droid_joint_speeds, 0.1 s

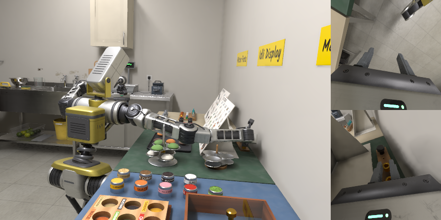R joints 138 105 -125 42 -39 67 -81, 345 -748 52, 93 11 -36, 12 -99 0, 20. L joints 107 29 -84 96 -73 102 -76, 421 89 121, -1 0 -100, -56 83 0, 66. Torso joints 272. Base. Camera -1080 -825 441, 92 36 -17, 37 -93 4

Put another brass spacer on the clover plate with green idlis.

[-0.45, 0.02, 1.06, 0.16, -0.46, 0.25, 0.44, 1.00, 0.00, 0.00, 0.00, 0.00, 0.00, 0.00, 0.00, 0.40, 0.000, 0.000, 0.000, 0.00]
